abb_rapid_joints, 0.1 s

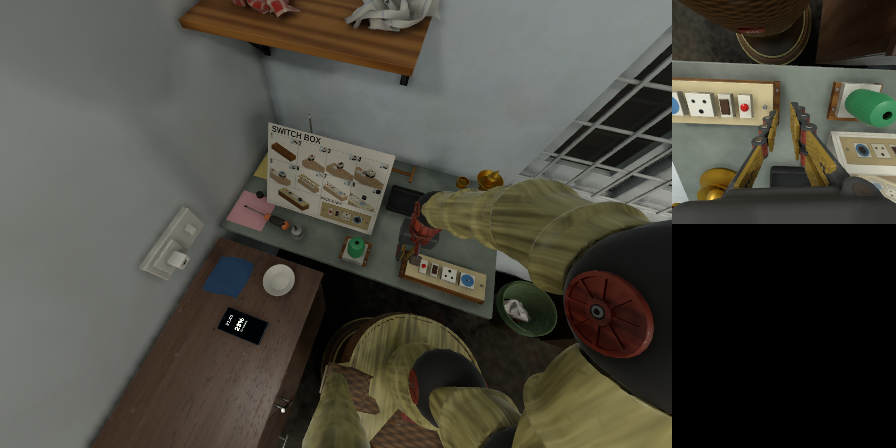R joints -12 -18 47 119 -1 32 13, 358 70 97, 0 -1 -100, 0 100 -1, 20. Torso joints 210. Base. Camera 35 208 852, 44 12 -89, 26 -97 0
MoveAbsJ [-12.3,-18.3,46.8,118.7,-0.6,32.4,12.6], vmax, fine, tool0;
g_MoveTo 19.6;
Set_torso [210.4];
Set_base [0.0,0.0,0.0];

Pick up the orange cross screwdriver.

MoveAbsJ [-19.7,-17.9,44.8,117.3,0.2,35.5,12.9], vmax, fine, tool0;
g_MoveTo 52.5;
